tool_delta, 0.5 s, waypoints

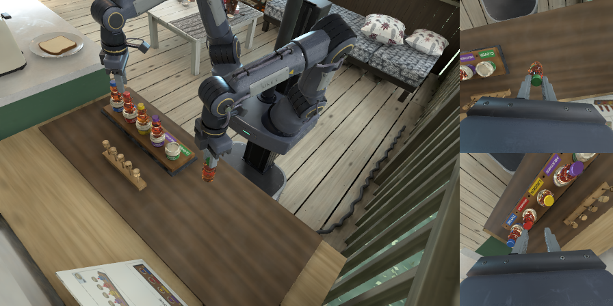R -279 577 751, 0 100 0, 6 0 -100, 34. L 24 598 483, 1 100 0, 55 0 -84, 22. Base. Camera 1577, 10 75 65, 99 -13 0

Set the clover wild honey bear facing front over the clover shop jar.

R500500500 L473355499500500562494 B500500500
